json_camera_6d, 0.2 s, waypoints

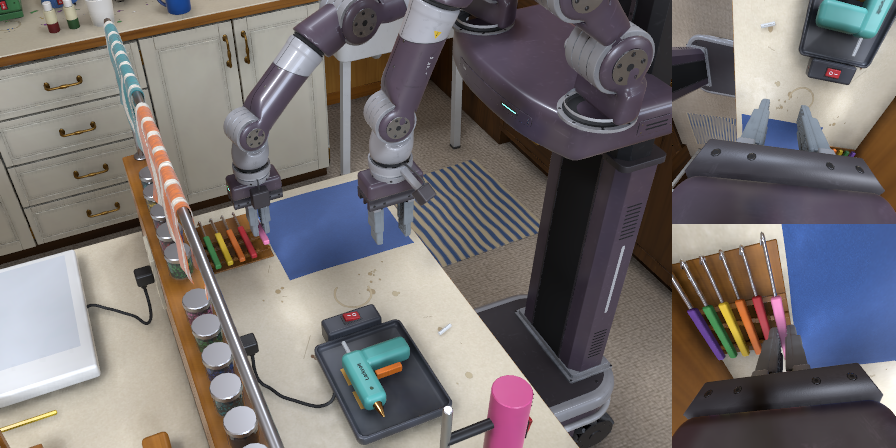R -150 4 1451, 4 77 64, 92 -27 27, 11. L 92 11 1243, 5 76 64, -93 28 -25, 40. Base. Camera 1780, -4 -76 -64
{"right": {"position": [-0.150, 0.004, 1.451], "rotation": [-0.382, -0.583, 0.717, 0.923, -0.273, 0.270], "gripper": 0.011}, "left": {"position": [0.092, 0.011, 1.243], "rotation": [0.376, 0.582, -0.721, -0.925, 0.282, -0.255], "gripper": 0.040}, "base": [0.000, 0.000, 0.000]}

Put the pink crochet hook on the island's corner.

{"right": {"position": [-0.140, -0.004, 1.447], "rotation": [-0.375, -0.585, 0.719, 0.926, -0.274, 0.260], "gripper": 0.008}, "left": {"position": [0.091, 0.010, 1.243], "rotation": [0.376, 0.583, -0.721, -0.925, 0.282, -0.255], "gripper": 0.040}, "base": [0.000, 0.000, 0.000]}
